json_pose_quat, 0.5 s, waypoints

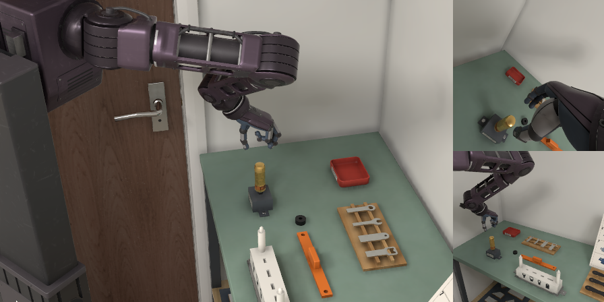R 401 -251 1041, 0 1 -100, 75 -66 -1, 43, tips 13 10 105, 20 67 105, 5 66 105, -9 34 55, -18 33 50. Base. Camera -755 -1163 2041, 62 54 -57, 64 -77 -4
{"arm": {"position": [0.401, -0.251, 1.041], "rotation": [0.004, -0.911, -0.412, -0.002], "gripper": 0.043, "thumb": [0.013, 0.010, 0.105], "index": [0.020, 0.067, 0.105], "middle": [0.005, 0.066, 0.105], "ring": [-0.009, 0.034, 0.055], "little": [-0.018, 0.033, 0.050]}, "base": [0.000, 0.000, 0.000]}

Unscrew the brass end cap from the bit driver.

{"arm": {"position": [0.403, -0.253, 1.021], "rotation": [0.001, -0.997, -0.080, 0.000], "gripper": 0.037, "thumb": [0.013, 0.014, 0.105], "index": [0.020, 0.064, 0.105], "middle": [0.005, 0.065, 0.105], "little": [-0.017, 0.033, 0.050]}}
